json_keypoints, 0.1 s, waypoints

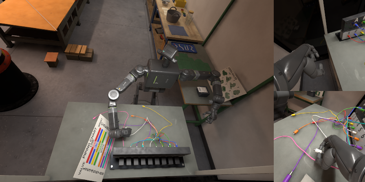R 455 -307 881, -36 -1 -93, -3 100 0, 2, tips 17 34 106, 18 57 109, 7 44 63, -10 42 57, -22 41 51. L 400 404 1054, 6 -35 -93, -98 -18 0, 15, tips 17 -26 106, 17 -67 108, 7 -44 74, -10 -41 66, -22 -40 59. Base. Camera 818 -396 2057, -56 14 -81, 3 99 15
{"right": {"points": [497.9, -305.7, 993.0, 455.5, -317.9, 880.9, 454.8, -296.0, 880.9], "thumb": [17.1, 33.7, 106.5], "index": [18.3, 56.8, 108.7], "middle": [6.7, 44.4, 63.2], "ring": [-9.7, 41.5, 56.7], "little": [-21.7, 41.2, 51.0]}, "left": {"points": [392.4, 446.4, 1166.3, 382.5, 401.0, 1054.3, 416.6, 407.1, 1054.2], "thumb": [16.9, -26.0, 106.5], "index": [17.2, -67.4, 107.8], "middle": [6.5, -43.8, 74.1], "ring": [-9.8, -40.6, 65.7], "little": [-21.8, -39.6, 59.1]}, "base": [0.0, 0.0, 0.000]}

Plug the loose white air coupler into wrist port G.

{"right": {"points": [498.0, -306.0, 1008.0, 455.6, -317.3, 895.9, 454.8, -297.1, 895.9], "thumb": [18.0, 41.9, 103.2], "index": [20.3, 48.0, 104.3], "middle": [6.7, 44.4, 63.1], "ring": [-10.7, 42.5, 55.7], "little": [-21.7, 42.2, 51.0]}, "left": {"points": [391.9, 445.9, 1166.7, 382.0, 400.5, 1054.7, 416.5, 406.7, 1054.6], "thumb": [16.9, -25.9, 106.5], "index": [17.0, -67.3, 107.8], "middle": [6.5, -44.0, 73.6], "ring": [-9.8, -40.6, 65.9], "little": [-21.6, -39.6, 59.1]}, "base": [-0.8, -0.1, 0.000]}
